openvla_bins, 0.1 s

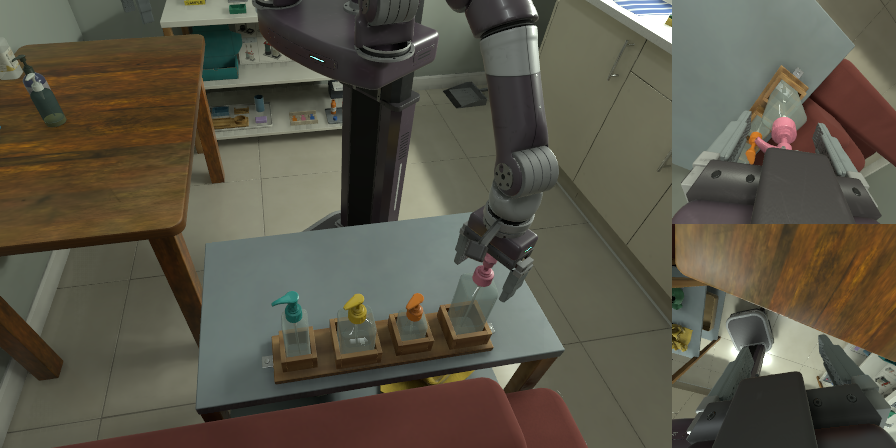R -509 -545 1106, 0 69 72, -68 -53 51, 94. L 256 86 743, 0 70 71, 59 57 -56, 89. Camera 789, 0 -69 -72

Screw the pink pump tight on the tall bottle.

128 128 128 128 128 128 255 128 128 128 127 96 95 242
